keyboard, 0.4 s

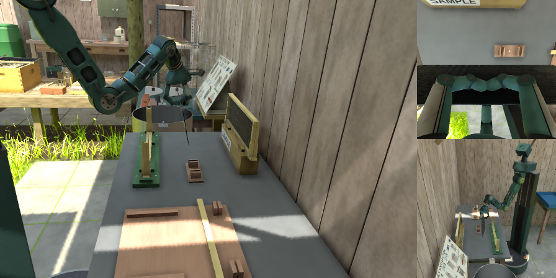R -87 325 1106, 14 99 0, -35 5 -93, 2, tips 0 -8 130, 7 4 131, -11 6 133. Base. Camera 554, 2 38 92, 100 -5 0

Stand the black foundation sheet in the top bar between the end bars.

> a85 r27 w14 k2 j7 x2
